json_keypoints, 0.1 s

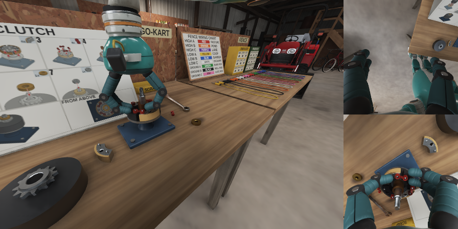R 396 -183 82, 0 -1 -100, 61 79 -1, 29, tips 0 -24 129, 12 22 131, -12 23 131. L 445 356 426, 0 0 -100, 0 -100 0, 126, tips 0 75 145, 12 -74 147, -12 -74 147. Base. Head -46 30. Camera 171 -65 210, 60 -62 -50, -72 -70 0
{"right": {"points": [395.9, -181.9, 201.9, 380.5, -202.6, 82.1, 410.6, -163.7, 81.7], "thumb": [0.0, -23.8, 129.4], "index": [11.5, 21.9, 130.6], "middle": [-11.5, 23.0, 131.2]}, "left": {"points": [444.9, 356.2, 545.6, 445.2, 282.6, 426.0, 445.1, 428.7, 425.3], "thumb": [0.0, 75.1, 145.4], "index": [11.5, -74.1, 146.5], "middle": [-11.5, -74.1, 146.5]}, "base": [0.0, 0.0, 0.000], "head": [-0.801, 0.519]}

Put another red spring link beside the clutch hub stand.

{"right": {"points": [395.9, -182.0, 195.9, 380.5, -202.7, 76.1, 410.6, -163.6, 75.7], "thumb": [0.0, -23.9, 129.4], "index": [11.5, 22.2, 130.7], "middle": [-11.5, 23.5, 131.2]}, "left": {"points": [444.9, 355.9, 545.6, 445.2, 282.3, 425.9, 445.1, 428.4, 425.3]}, "base": [-0.1, 0.0, 0.000]}
